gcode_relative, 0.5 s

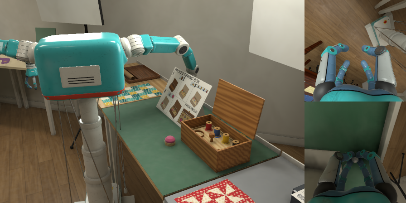R 355 -648 27, 5 16 -99, -44 -88 -17, 12, tips 0 -12 123, 12 0 123, 0 14 123, -14 0 123. L 334 362 198, 1 0 -100, 27 -96 1, 45, tips 0 29 123, 29 0 123, 0 -29 123, -30 0 123. Base. Camera -1484 -201 825, 91 -10 -40, -12 -99 -3

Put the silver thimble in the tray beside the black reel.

T1 G91 G1 X29.5 Y56.9 Z67.3 A-1.2 B0.4 C6.6 S0.0
T1 M100 (thumb) 0.0 1.2 -1.1
T1 M100 (middle) 0.0 -2.1 -1.0
T1 M100 (ring) 1.3 0.0 -1.8
T2 G91 G1 X0.0 Y0.0 Z0.0 A0.0 B0.0 C0.0 S45.6
